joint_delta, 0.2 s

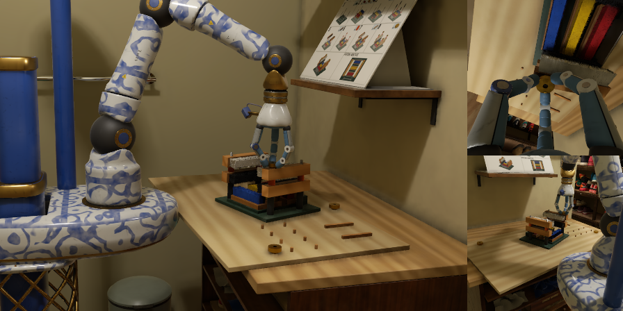R joints -26 17 -49 108 14 63 -34, 446 -109 163, -1 1 -100, 100 8 -1, 22, tips 0 -18 146, 18 8 146, -17 10 146. Torso joints 519. Base. Camera -7 -1385 445, 26 95 -20, 97 -26 3

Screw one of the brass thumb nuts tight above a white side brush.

R438522420500532506781485t500519491i474490485m523486485 B500500500
